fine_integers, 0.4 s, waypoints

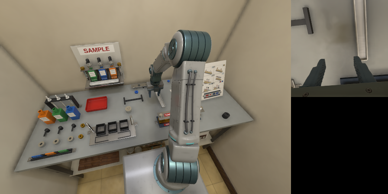R 539 -44 116, 0 0 -100, 0 -100 0, 55. Base. Head -12 49. Camera 0 134 736, 65 -13 -75, -20 -98 0
53908,-4421,11632,31385,21,-53,5472,0,0,0,-2051,8504

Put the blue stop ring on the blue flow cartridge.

67066,4868,6364,31398,25,16,5472,0,-4,4,-2057,8504
